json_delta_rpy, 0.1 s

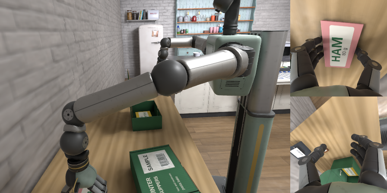R 460 -404 154, 24 0 -97, -95 18 -24, 65, tips 0 -42 145, 23 41 146, 0 41 146, -23 41 147. L 572 572 17, 0 -1 -100, 98 22 -1, 87, tips 0 54 145, 23 -51 146, 0 -51 147, -23 -50 147. Base. Camera 287 978 541, 18 -93 -34, -98 -18 -3

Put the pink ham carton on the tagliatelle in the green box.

{"left": {"position": {"x": 0.0, "y": 0.3, "z": 2.2}, "grip": 0.55, "index": {"index_x": 0.0, "index_y": 1.3, "index_z": -0.2}, "middle": {"middle_x": 0.0, "middle_y": 0.9, "middle_z": -0.4}, "ring": {"ring_x": 0.0, "ring_y": 1.3, "ring_z": -0.1}}}
